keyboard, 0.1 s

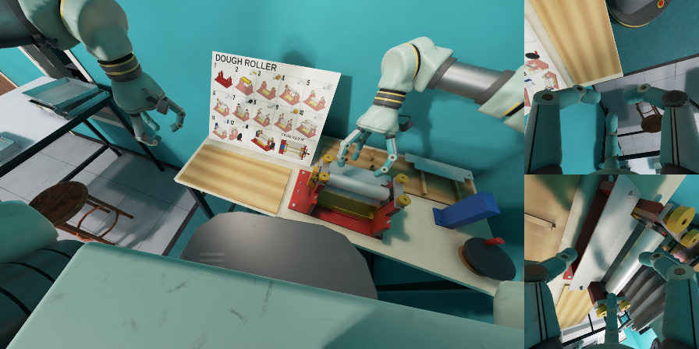R 266 381 298, -17 87 -46, -32 -49 -81, 95, tips 0 -63 146, 44 26 147, -45 26 147. L -257 315 346, 1 100 0, -13 0 -99, 35, tips 0 26 133, 22 -13 132, -22 -13 133. Base. Camera 514, 0 83 57, 100 0 0

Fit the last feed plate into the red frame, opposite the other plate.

R> d13 r5 w4 e6 l3 z41 thumb 0 -2 0 index 3 1 0 middle -3 1 0
